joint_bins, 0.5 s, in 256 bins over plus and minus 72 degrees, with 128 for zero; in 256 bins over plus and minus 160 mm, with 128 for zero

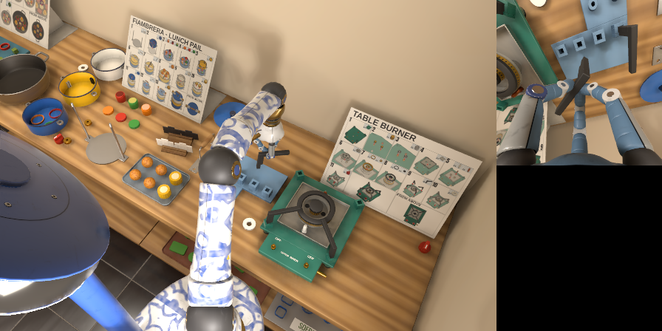R joints -32 48 -29 63 23 75 -37, 613 176 1037, -2 1 -100, 74 67 -1, 6, tips 0 -17 146, 3 6 145, -7 6 143. Torso joints 585. Base. Camera -102 -197 2079, 49 31 -81, 54 -84 1

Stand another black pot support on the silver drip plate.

136 133 116 121 138 136 189 16 128 128 128 128 128 128 128 128 128 128 128 128 128
